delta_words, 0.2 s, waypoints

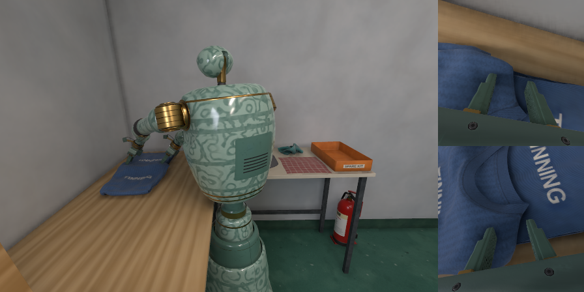R -384 492 1267, -67 74 5, 4 -3 100, 45. L -616 493 1274, -58 82 4, 2 -3 100, 43. Base. Camera 1357, -1 31 95, 100 4 0

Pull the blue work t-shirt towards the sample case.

R right 0 L right 0 B500500500
